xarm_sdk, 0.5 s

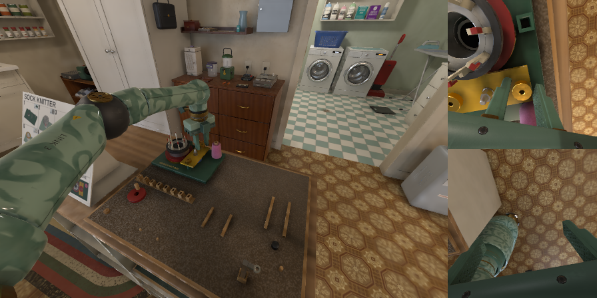R 402 -363 233, -1 0 -100, 0 -100 0, 110. L 666 344 71, 0 0 -100, 90 -43 0, 32. Base. Camera 197 36 470, 73 33 -60, 41 -91 0
right.set_servo_cartesian([402.0, -362.9, 232.5, -180.0, 0.5, -0.1])
right.set_gripper_position(850)
left.set_servo_cartesian([666.1, 343.5, 71.5, 179.9, 0.0, 64.6])
left.set_gripper_position(249)
base.move(0.0, 0.0, 0.0)

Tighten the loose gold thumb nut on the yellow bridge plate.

right.set_servo_cartesian([401.8, -363.0, 232.5, -179.9, 0.5, -0.1])
left.set_servo_cartesian([666.1, 343.3, 72.1, 180.0, -0.1, 93.4])
left.set_gripper_position(22)
base.move(0.1, -0.1, 0.0)
